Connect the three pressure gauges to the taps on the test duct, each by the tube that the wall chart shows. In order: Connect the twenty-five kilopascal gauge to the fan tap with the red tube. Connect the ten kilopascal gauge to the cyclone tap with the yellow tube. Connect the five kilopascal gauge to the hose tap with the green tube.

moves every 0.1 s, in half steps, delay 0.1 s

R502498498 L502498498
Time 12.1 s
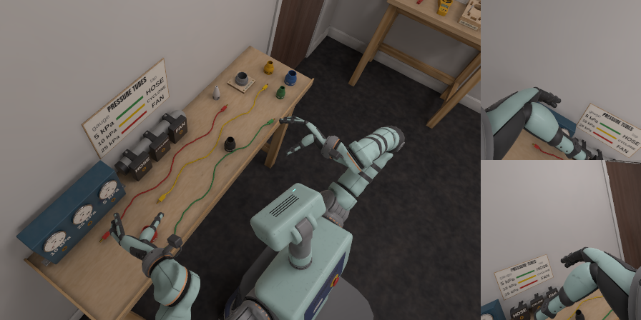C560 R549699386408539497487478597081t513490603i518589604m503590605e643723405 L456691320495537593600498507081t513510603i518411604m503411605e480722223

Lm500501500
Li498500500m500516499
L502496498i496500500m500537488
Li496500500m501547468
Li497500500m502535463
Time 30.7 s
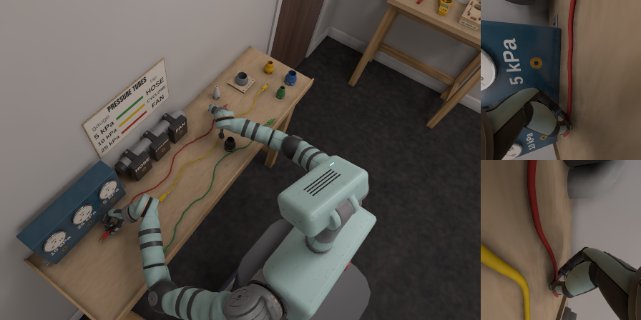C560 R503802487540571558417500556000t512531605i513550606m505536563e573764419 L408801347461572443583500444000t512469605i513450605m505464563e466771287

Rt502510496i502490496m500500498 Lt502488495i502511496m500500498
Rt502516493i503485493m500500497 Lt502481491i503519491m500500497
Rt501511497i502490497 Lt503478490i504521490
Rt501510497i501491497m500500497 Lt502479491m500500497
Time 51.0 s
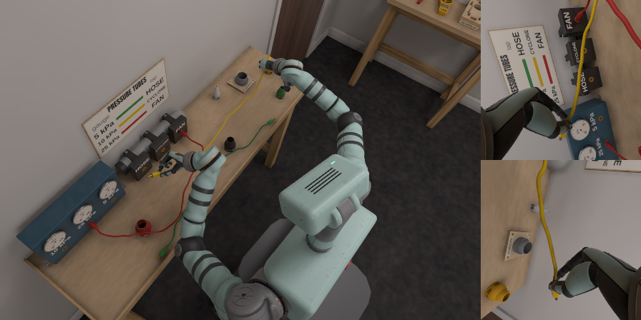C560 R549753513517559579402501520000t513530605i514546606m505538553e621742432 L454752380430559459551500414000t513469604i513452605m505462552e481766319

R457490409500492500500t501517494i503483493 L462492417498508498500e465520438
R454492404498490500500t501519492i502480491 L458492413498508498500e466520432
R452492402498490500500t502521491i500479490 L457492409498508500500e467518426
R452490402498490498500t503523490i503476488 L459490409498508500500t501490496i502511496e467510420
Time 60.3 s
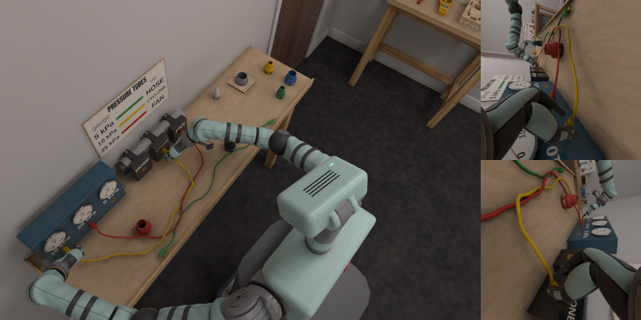C560 R456788421457583535436500423012t513523604i513557605m505536561e561754418 L386788322454581536438500422011t513478604i513444605m505464562e457761265

R547430471512500516500m500500502 L543430472510500514500
R554434466517500521500m500500501 L554434466515502518500
R554442464520500525500 L556440464521502523500
R549452467519500525500 L549452467519500523500e545540458
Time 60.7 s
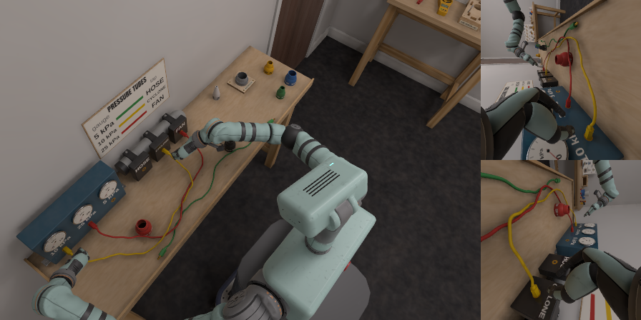C560 R466773414446571546436500423011t513523604i513556605m505536562e574755425 L395774315444570544438499422011t513477604i513444605m505464563e465768251

R541460472517498523500 L540460474515500518500
R531472480514498516500 L529470480512502514500
R522480487508500511500 L522478487509502509500
R511488494 L511486494505500505500
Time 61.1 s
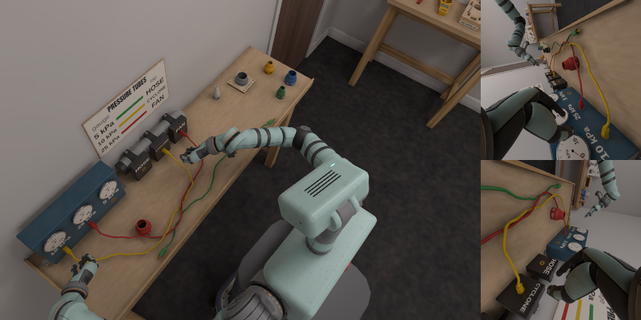C560 R472767410438559552436500423011t513523604i513556605m505536562e580758426 L401767310437559550438500422011t513477604i513444605m505464563e470773246

L504494499
hold
hold
L504496499 B499500501
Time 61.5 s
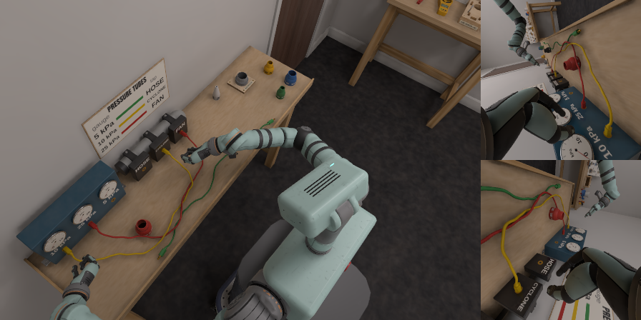C560 R473766409437557552436500423011t513523604i513556605m505536562e581759426 L402767310436558551438500422011t513477604i513444605m505464563e472774245

R504496501 B494501511
B485502526
B480502534
B482501530
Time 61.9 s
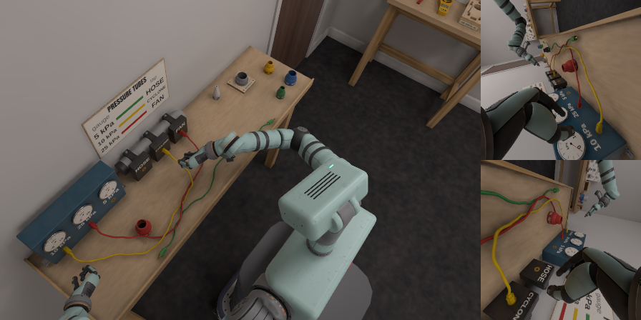C560 R470767402434558548440500420011t513523604i513556605m505536562e579759424 L405767299434558547442500419011t513477604i513444605m505464563e476774239

B490501516
R499504508500500500500
L492502515498500500500
hold
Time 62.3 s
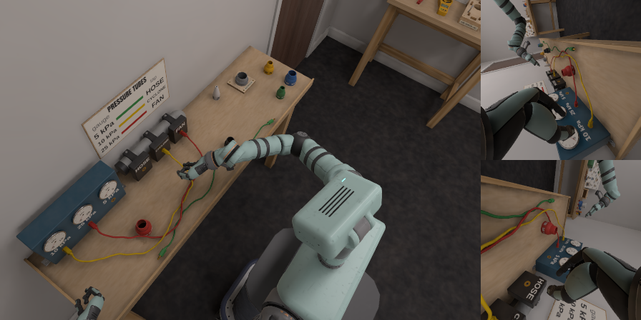C560 R469766394432557546444500417011t513523604i513556605m505536562e576759420 L408766288432558545445500416011t513477604i513444605m505464563e483774230

hold
hold
hold
hold
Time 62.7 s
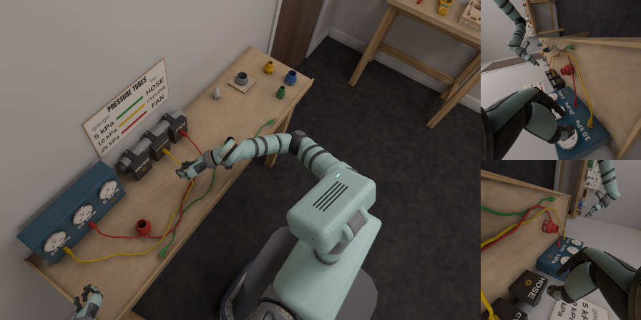C560 R469766394432557546444500417011t513523604i513556605m505536562e576759420 L408766288432557545445500416011t513477604i513444605m505464563e484774230

R499500504
hold
R504498503
R513496506500506500500 L510496503500494500500
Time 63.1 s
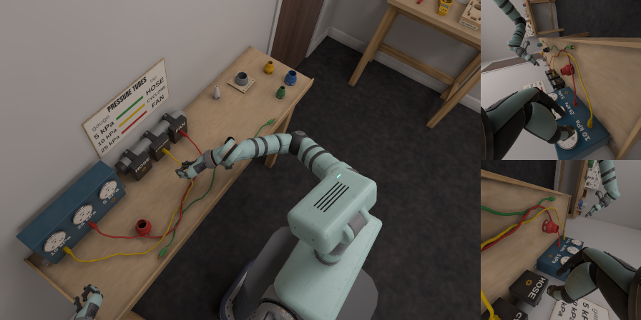C560 R469766394432557546444500417011t513523604i513556605m505536562e576759420 L408767288432558545445500416011t513477604i513444605m505464563e483774230

R524498516498514500500 L519498511500488498500
R536500528498522500500 L525500520500482498500
R545502539496528501500 L530500529500476498500
R552504546496534501500 L533502533501472496500
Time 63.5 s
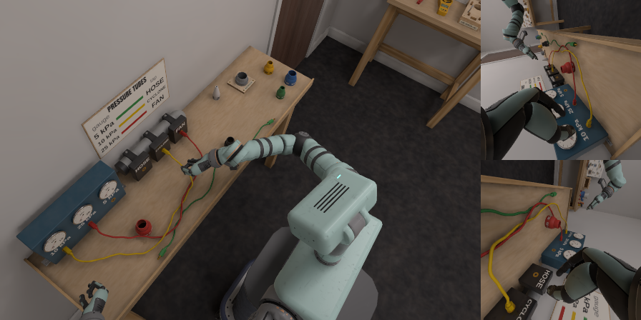C560 R475767399439558553434499425011t513523604i513556605m505536562e579761421 L412767291428559537455500411011t513477604i513444605m505464563e486776230

R555504549496536499500 L537502536503470496500
R553504548496536499500 L537504536503470496500e524532526
R553504548496536499500 L537502536501470496500e522530532
R553504550496538499500 L537504536501468494500e519526535
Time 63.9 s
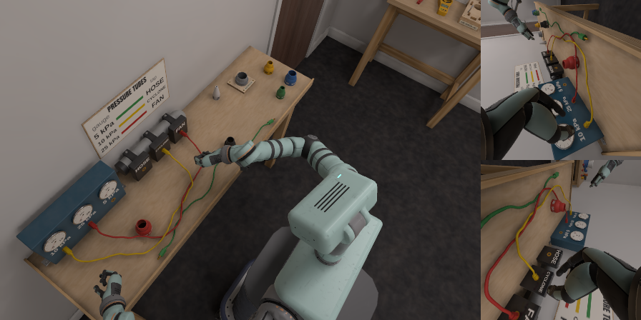C560 R487768410454560566416496445011t513523604i513556605m505536562e589765420 L419769298423561520476502403011t513477604i513444605m505464563e492783234

R553504548496538499500 L537504536503468494500e518526539
R553504548496536499500 L537504534503468496500e517526547
R553504548496536499500 L535502534501468496500e516524553
R553504548496538499500 L535502536501468496500e517520561
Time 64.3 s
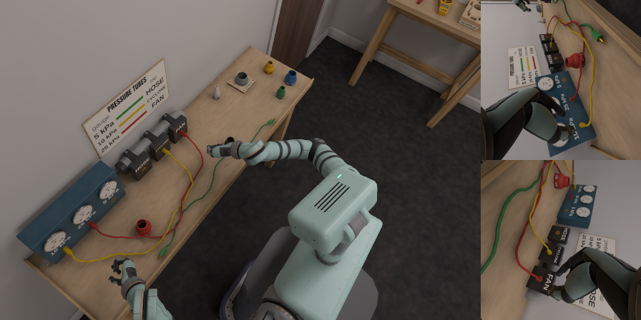C560 R499770421474563573405495470011t513523604i513556605m505536562e596768419 L427770305423563502501504400011t513477604i513444605m505464563e497789242

R553504550496538499500 L535504536501468496500e519520565
R553504548498536498500 L535504534501470496500e522518570
R551504548498536498500 L533502533501470494500e522514572
R551502550496536499500 L533502533501468494500e515506561
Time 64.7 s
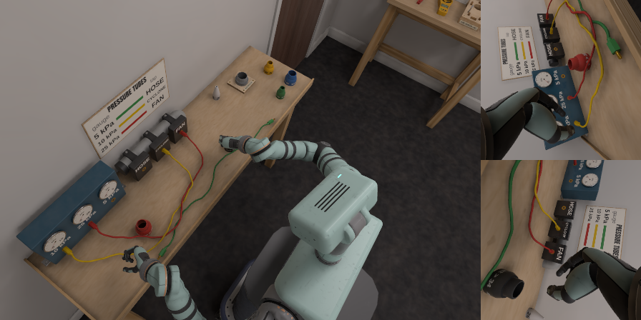C560 R512771432495565576400495498011t513523604i513556605m505536562e601771417 L435771313427566484525504403011t513477604i513444605m505464563e501794256

R551502550496538499500 L535504534501468496500e509502550
R553504548496538499500 L533504533501468496500e505500547
R551504548496536499500 L533504533501468496500e503496549
R551504550496536499500 L533504533501468496500e504494551
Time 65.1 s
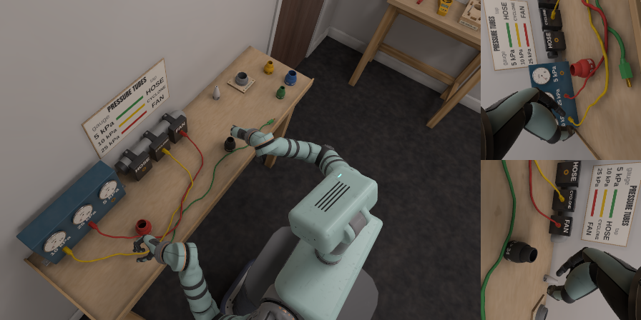C560 R524773443516568572403495526011t513523604i513556605m505536562e605773415 L442773320435568467548504413011t513477604i513444605m505464563e504794268

R551504550496536499500 L533504533503468494500e510492554
R553508550496536497500 L533508533503468494500e520494558
R555512551496536497500 L533514533501468496500e528494557
R557524553496536499500 L535524534501470496500e524494544
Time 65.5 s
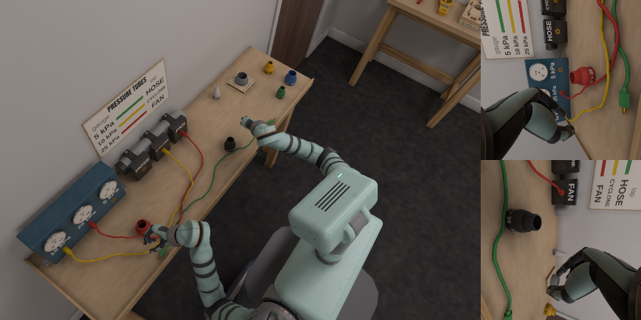C560 R536775455535570562414497551011t513523604i513556605m505536562e607775414 L450775327448571453569503427011t513477604i513444605m505464563e507793280

R557534553496534499500 L536532532501472496500e516494531
R549538548498528500500 L530538527501476496500e511496520
R541536538500522500500 L525538524503480496500e510498516
R532528527500518500500 L520530517503486496500e508498511
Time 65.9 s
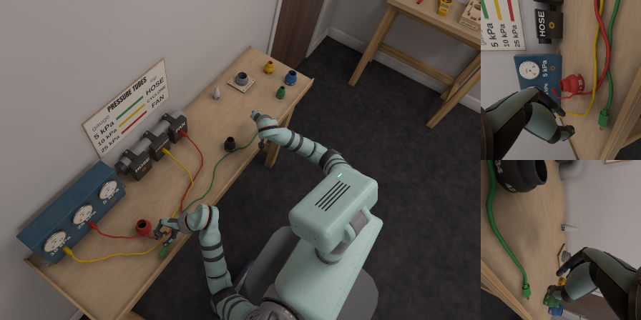C560 R549784466548572550429499570011t513523604i513556605m505536562e611776412 L458783334460572443582501443011t513477604i513444605m505464563e512792287

R522520517500512500500 L515522510500490498500e507498509
R511508508500506500500 L507512505e503498505
Le500500502
hold
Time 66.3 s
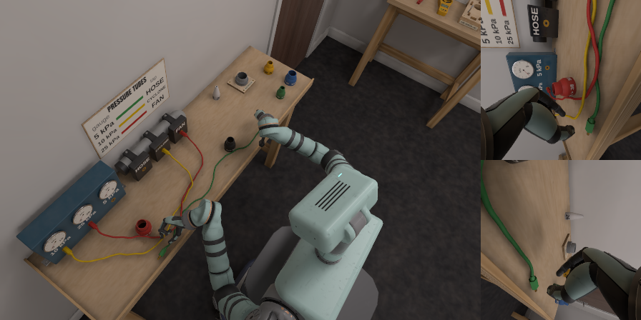C560 R553788470552572546434500575011t513523604i513556605m505536562e613776412 L460787336464573441585500448011t513477604i513444605m505464563e513792289

hold
R500496498
hold
L501498496
L499500494
hold
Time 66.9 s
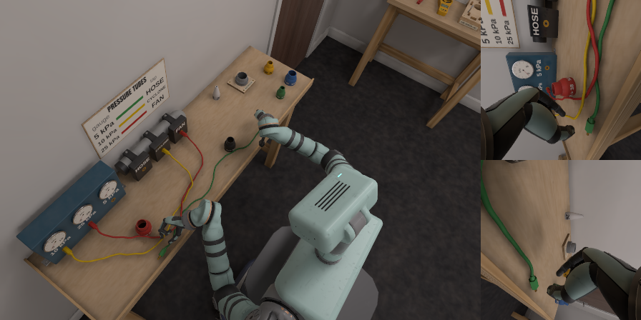C560 R553788470552572546434500575011t513523604i513556605m505536562e613776412 L460788336464573441585500448011t513477604i513444605m505464563e513792289

hold
hold
R502506500 L497508493502496498500
R505518505 L495520491502494498500e490502488
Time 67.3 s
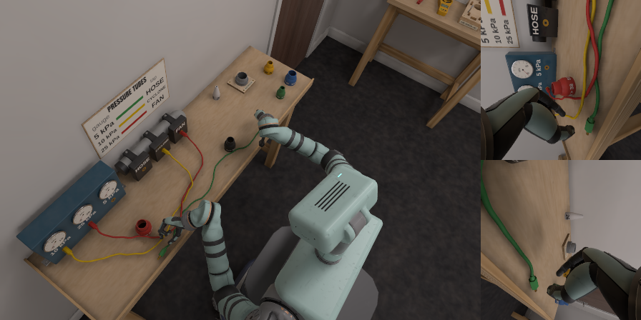C560 R553788470552572546434500575011t513523604i513556605m505536562e613776412 L460788336464573441586500448011t513477604i513444605m505464563e513792289

R507530509 L494532489500494500500e481502477
R507538509500500498500 L492540487500494500500e487504476
R507538507 L494540487502494500500
R508534503 L495534491
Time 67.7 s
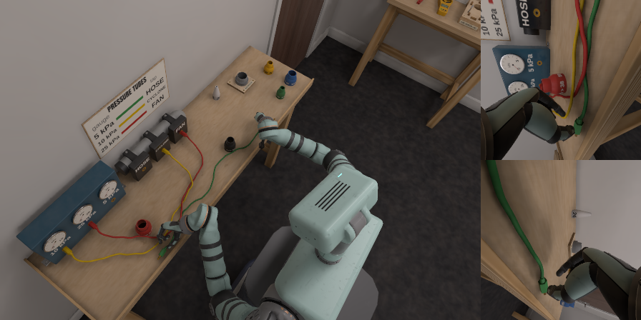C560 R554796472553571546434500575011t513523604i513556605m505536562e615776412 L458796334468573440588500453011t513477604i513444605m505464563e511793285

R504524501 L497526493
R502514500 L499516494
R502506498 L501508496
hold
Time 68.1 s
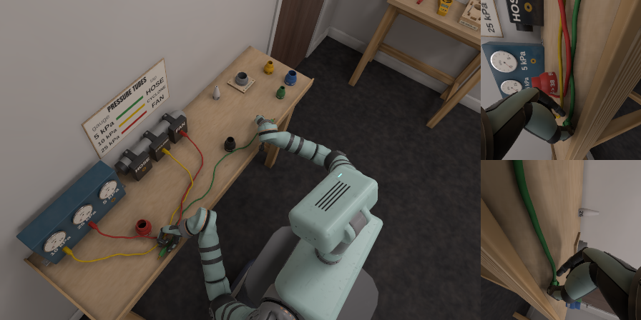C560 R555801473553571546434500575011t513523604i513556605m505536562e617776411 L458802333468573440588500453011t513477604i513444605m505464563e511794281

hold
Lt501495499i501504499m500500499
Lt501490498i501509498m500500497
Lt501491498i501508498
R499496496 Lm500500497
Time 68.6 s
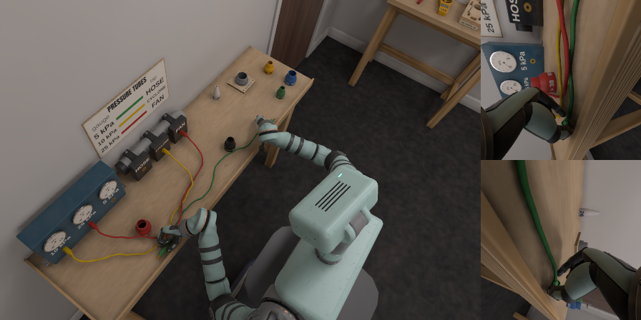C560 R555802473553572546434500575011t513523604i513556605m505536562e617776411 L458802333468573440588500453005t513474603i513448604m506464562e511794281

Lt500500501i500499501m500500497
R499496496 Lt500505502i499495502
Lt500504501
Lt500502501i499498501m500500501
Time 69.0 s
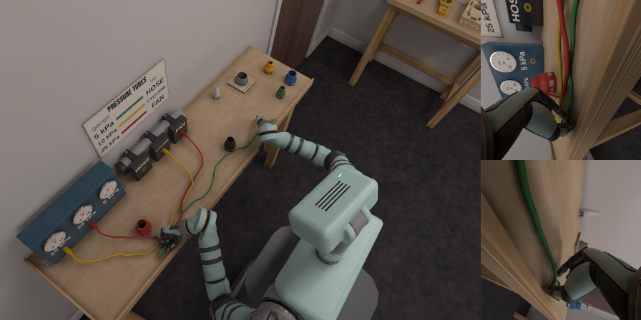C560 R555802473553572546434500575011t513523604i513556605m505536562e616777411 L458802333468573440588500453004t512472604i513449605m506464558e511794281

Lm500500502
Rt500501500i500501500
Rt500505500i500497500 Lt500499500i500501500m500500502
hold
Rt500504500
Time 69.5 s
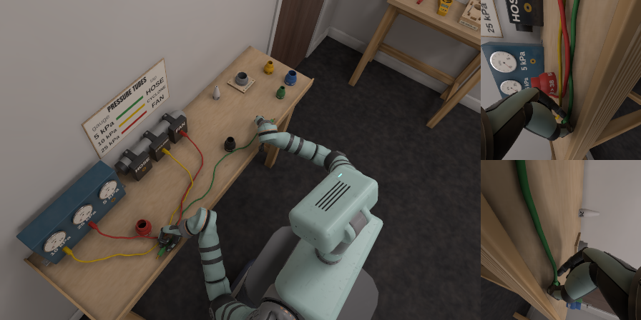C560 R555802473553572546434500575010t513524604i513556605m505536562e616777411 L458802333468573440588500453005t512473605i513448605m506464560e511794281

Rt500504500i500497500 Lt501499500
Rt500504500i500497500
Rt500504500i500497500 Li500501500
Rt500504500i500496500
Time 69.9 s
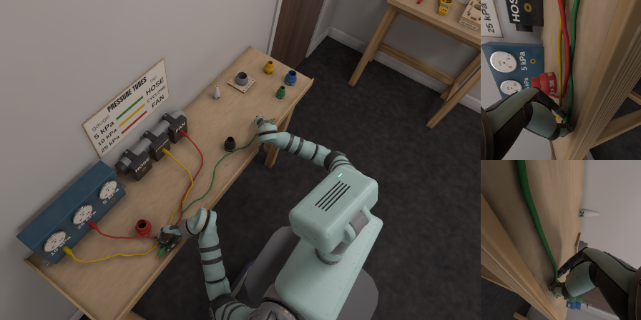C560 R555802473553572546434500575002t513530604i513552605m505536562e616777411 L458802333468573440588500453004t512473605i513448605m506464560e511794281

Rt500504500 Lt500499500
Rt500501500i500499500
Rt501509496i501492497m500500499 Li500502500
Rt502517492i503484493m500500497
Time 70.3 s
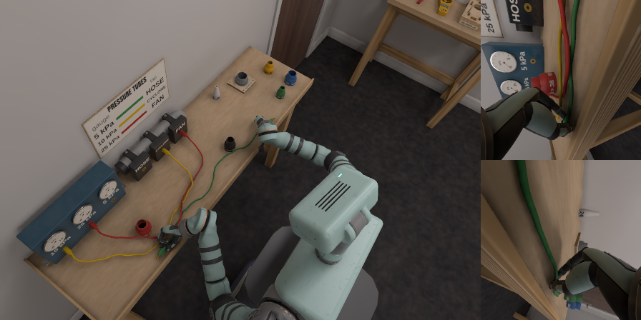C560 R555802473553572546434500575000t512531605i513550605m505537562e616777411 L458802333468573440588500453004t512472605i513448605m506464560e511794281

Rt503522490i504479491 Lt500498500
Rm500500497
Rm500500497 Li500502499
Lt500498499i500503499
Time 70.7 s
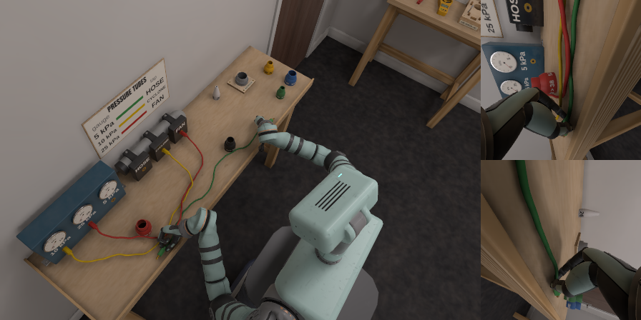C560 R555802473553572546434500575000t513533604i513548605m505537559e616777411 L458802333468573440588500453003t512471605i513449606m506464560e511794281

Rm500500497
hold
L500486498
Rm500500498 L504468503
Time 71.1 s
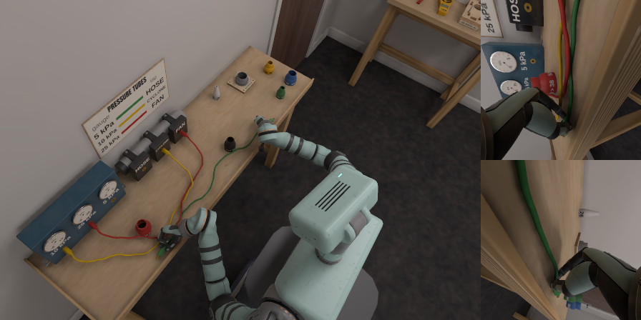C560 R555802473553572546434500575000t513533604i513548605m506537556e616777411 L458802333468573440588500453001t512470604i513450605m506464560e511794281

L505454507498500498500
L507446509i500501500e487486530
Rm500501498 L507450509t501502500i500498500m500500502e479484521
L505460507t500507500i499493500e483486518
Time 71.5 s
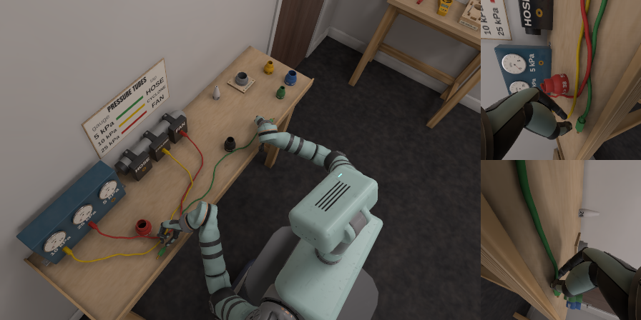C560 R555802473553572546434500575000t513533604i513548605m506537554e617777411 L459792335469573440588499453000t512470604i513451605m506464560e510792286

L502476502e490492511
L500490498
hold
hold
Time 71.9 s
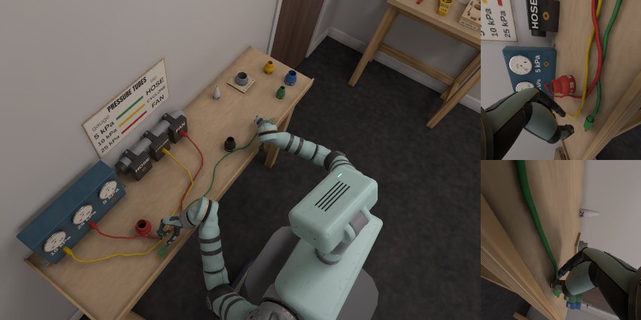C560 R555802473553572546434500575000t513533604i513548605m506538553e616777411 L459788336469573440588499453009t512476604i513445605m506464562e508790289

L501508494500502500500
L499520492500506502500
L496532489500506502500
L494540487502506500500
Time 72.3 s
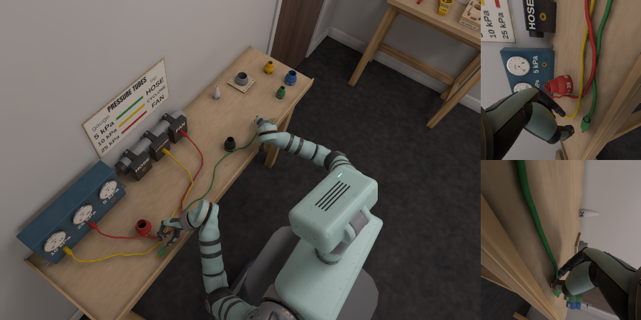C560 R555802473553572546434500575000t513533604i513548605m506538553e616777411 L459791335466573440587500451010t512477604i512444605m506464562e508791286

L494540487502504500500
L498534490
L499526494
L499516496
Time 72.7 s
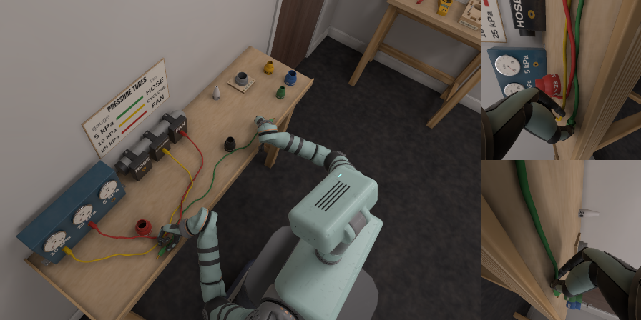C560 R555802473553572546434500575000t513533604i513548605m506538553e617777411 L458800333465573441586500449010t512477604i512444605m506464562e506793279

L499508496
hold
hold
Lt500499501i500502501
Lt500497500i500504500
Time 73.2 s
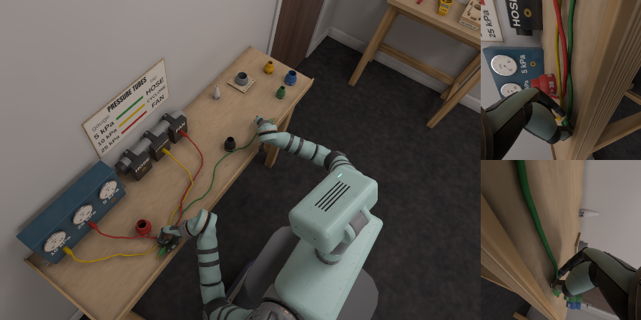C560 R555802473553572546434500575000t513533604i513548605m506538553e617777411 L457802333465573441586500449010t512477604i512445605m506464562e506793278

Lt501496500i501505500
Lt501495500i501507500
Lt500496500
Lt500496500
